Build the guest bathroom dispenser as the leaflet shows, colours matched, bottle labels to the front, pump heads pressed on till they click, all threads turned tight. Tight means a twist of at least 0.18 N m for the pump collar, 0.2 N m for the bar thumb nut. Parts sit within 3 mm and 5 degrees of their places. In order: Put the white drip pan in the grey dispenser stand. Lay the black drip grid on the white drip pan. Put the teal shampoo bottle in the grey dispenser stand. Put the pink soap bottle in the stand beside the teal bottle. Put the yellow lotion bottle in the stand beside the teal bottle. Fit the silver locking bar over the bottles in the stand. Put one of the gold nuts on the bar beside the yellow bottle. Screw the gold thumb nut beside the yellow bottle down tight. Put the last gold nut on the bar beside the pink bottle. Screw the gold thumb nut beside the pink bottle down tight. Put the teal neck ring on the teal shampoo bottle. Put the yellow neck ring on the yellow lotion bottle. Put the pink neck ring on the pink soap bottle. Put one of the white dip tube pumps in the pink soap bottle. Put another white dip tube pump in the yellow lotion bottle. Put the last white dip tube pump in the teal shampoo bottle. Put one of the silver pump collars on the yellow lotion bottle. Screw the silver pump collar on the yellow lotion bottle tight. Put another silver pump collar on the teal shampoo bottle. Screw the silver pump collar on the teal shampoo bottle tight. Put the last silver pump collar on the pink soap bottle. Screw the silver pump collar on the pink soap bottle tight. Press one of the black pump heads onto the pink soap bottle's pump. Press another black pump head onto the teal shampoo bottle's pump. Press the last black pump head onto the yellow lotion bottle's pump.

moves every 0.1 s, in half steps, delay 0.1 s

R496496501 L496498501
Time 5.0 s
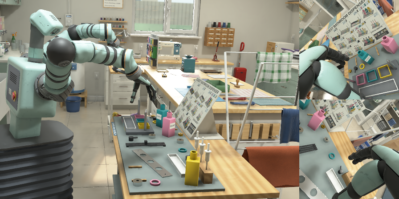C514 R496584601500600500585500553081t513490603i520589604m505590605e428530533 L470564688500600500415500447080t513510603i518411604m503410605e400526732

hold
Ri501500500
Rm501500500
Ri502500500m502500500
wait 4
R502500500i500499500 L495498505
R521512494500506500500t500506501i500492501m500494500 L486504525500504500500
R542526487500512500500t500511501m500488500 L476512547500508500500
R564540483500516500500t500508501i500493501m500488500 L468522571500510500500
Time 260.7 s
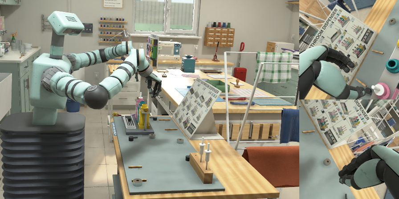C514 R509587638500600500588500548000t512535604i520541605m505541605e451576572 L494589738500600499403501523040t513487604i520434606m506434605e430564804

hold
hold
Rm500498499
B502496500
B507486500
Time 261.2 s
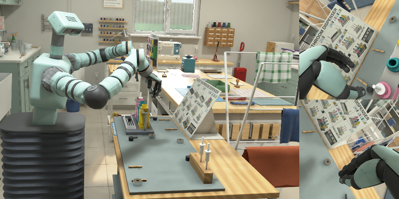C514 R509587638500600500588500548000t512535604i520541605m505541605e452576571 L494589738501600500403501523040t513487604i520434606m506434605e431563803

B513472501
B519461501
B521456501
B520458500
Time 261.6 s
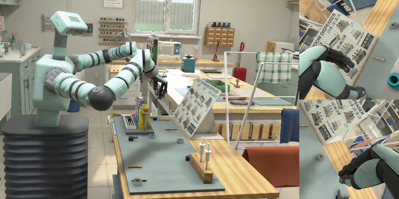C514 R517587627500600500588500548000t512535604i520541605m505541605e459576562 L502589726501600500403501523040t513487604i520434606m506434605e438563793

B516466500
B510479500
hold
hold
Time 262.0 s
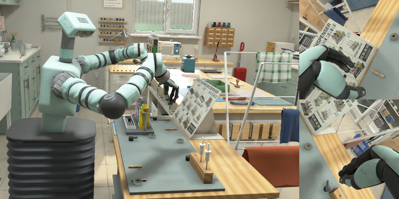C514 R526588614500600501588500548000t512535604i520541605m505541605e468575548 L511589713500600501403500523040t513487604i520434606m506434605e445563781

hold
hold
hold
L503498491
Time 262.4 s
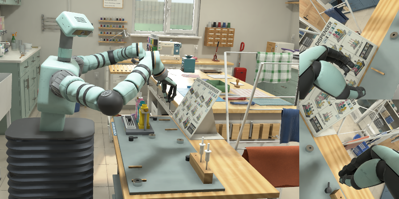C514 R525587616500600500588500548000t512535604i520541605m505541605e468576548 L510589715501600500403501523040t513487604i520434606m506434605e446563780

hold
hold
hold
hold
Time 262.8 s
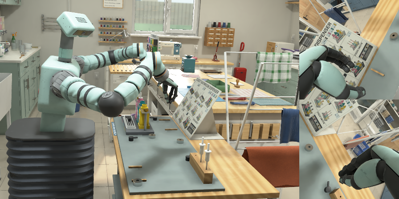C514 R525587615500600500588500548000t512535604i520541605m505541605e468576548 L510589715500600500403500523040t513487604i520434606m506434605e446563780

R513508483500504500500t500502499i500499500m500500499 L496496523
R528518465500510500500t500494500i501508501m500508501 L492494546500498500500
R540524450500514500500t500483500i501519501m501519501 L487494567500496500500
R547530441500516498500t500479500i501522500m501522501 L484492582500496500500
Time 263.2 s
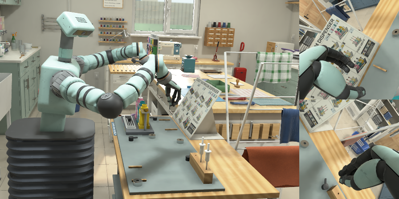C514 R530590610500600501590500544000t512533604i520543606m505545605e467577547 L509588722501600500403500522040t513487604i520434606m506434605e442563783

R550534438500516498500i500517499m500517499 L483490586500496500500
R552536436498518498500i499511498 L486490582
R553536434498518498500i499505499 L491494563500498500500
R555536433500518498500e508528511 L493496542
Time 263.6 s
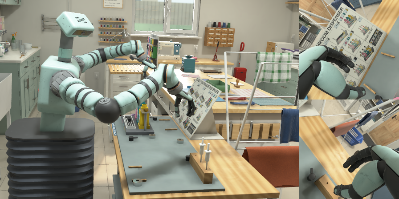C514 R542598596500600500595500532038t512514604i520564605m506565605e465582547 L506587740501600500402501520040t513487604i520434606m506434605e429562790

R555536433500518498500e511528514 L496496521
R552536436498518498500e513522516 L497496507
R541530446498516498500
R532526460498512498500
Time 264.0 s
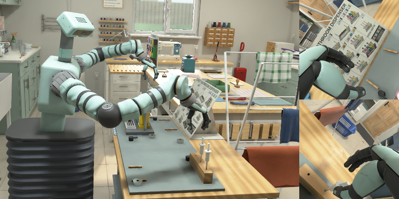C514 R554607582500600500598500520040t512513604i520565605m506566605e467587549 L505587744501600500402501520040t513487604i520434606m506434605e424561792

R516524477
R505524493500502498500
R500512500
R498500500
